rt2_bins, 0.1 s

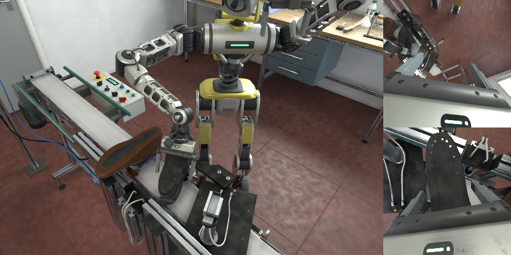R 537 -264 121, 42 -16 -89, -21 -97 7, 110. L 343 77 549, 0 0 -100, 0 100 0, 110. Camera 1134 -218 842, -76 2 -65, 2 100 1

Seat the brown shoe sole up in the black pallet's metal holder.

0 127 129 131 128 128 128 0 128 128 128 128 128 128 0
